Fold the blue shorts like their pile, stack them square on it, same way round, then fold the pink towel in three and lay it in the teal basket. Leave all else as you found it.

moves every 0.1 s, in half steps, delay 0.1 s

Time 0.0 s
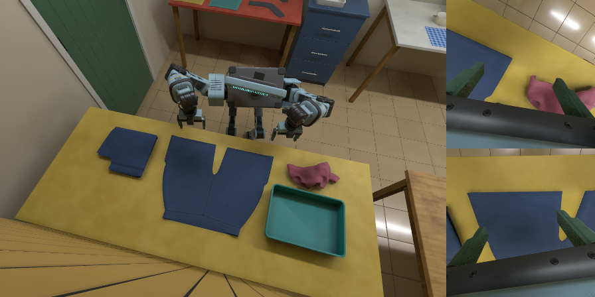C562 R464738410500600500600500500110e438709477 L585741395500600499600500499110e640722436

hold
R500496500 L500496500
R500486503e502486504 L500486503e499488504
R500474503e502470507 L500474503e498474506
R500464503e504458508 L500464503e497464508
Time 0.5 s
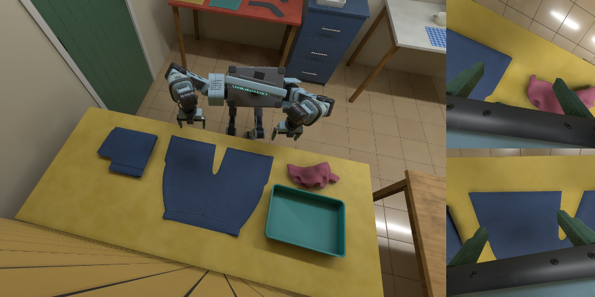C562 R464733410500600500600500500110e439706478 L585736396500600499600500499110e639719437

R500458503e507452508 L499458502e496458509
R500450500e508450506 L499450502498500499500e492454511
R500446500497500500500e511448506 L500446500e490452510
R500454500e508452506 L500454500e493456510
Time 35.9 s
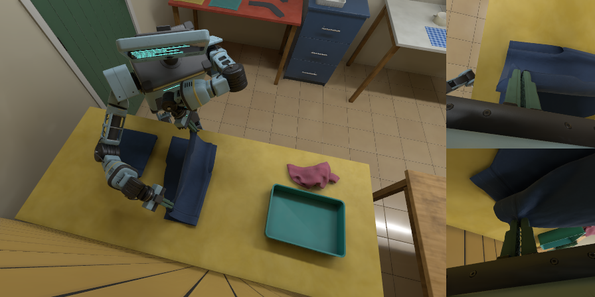C562 R444757310562577483535492593004e359740371 L468733403545588489475500403003e515664426

hold
hold
hold
hold
L500500500
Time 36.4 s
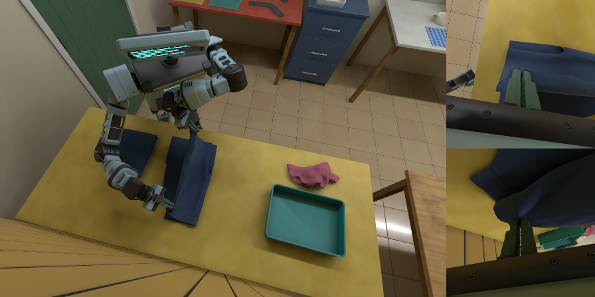C562 R444757310562577483535492593004e359740371 L468733403545588489475500403003e515664426

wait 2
R503496500 L503496500
R506490499 L506490499
R512482497 L512482497500500497500
R521474495500498500500 L518474496498500496500
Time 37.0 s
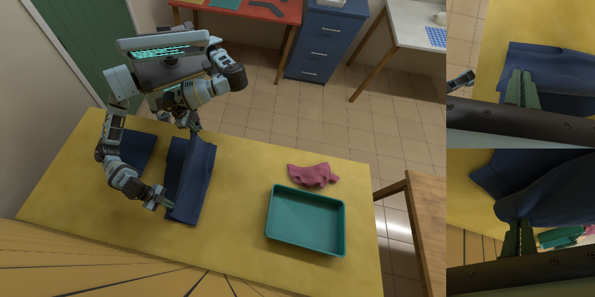C562 R445755309562577483535491593004e360739370 L469731402546588488475500403003e516663427

R530464493498498499500 L526464492499500494500e506460522
R539458491498498499500 L536458489499500492500e506448529
R546460489498498499500 L543460489496498492500e514462528
R551466488498498499500 L548468488496498492500e521478523
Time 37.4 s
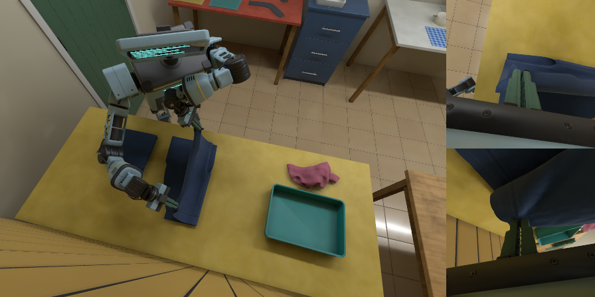C562 R453746307563576484534492594004e368735366 L476723400551585487476500403003e519655432

R555472486500498497500 L555474486499500492500e527488520
R558476485498498496500 L559478484500500490500e532490521
R561484485497498498500 L561484485498500489500e530492520
R562486483495498496500 L563488485496500489500e529492521
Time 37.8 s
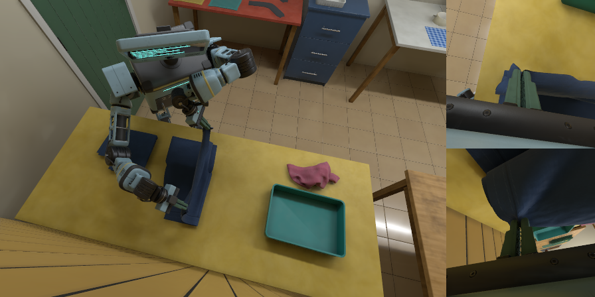C562 R466741304565575484532492594004e380731362 L489718397557581486476500403003e525653437

R559494487 L559496487497500490500
R554504488498500496500 L554504488497500490500
R549514487498500496500 L548516488497500490500
R546530489 L546528489497500490500
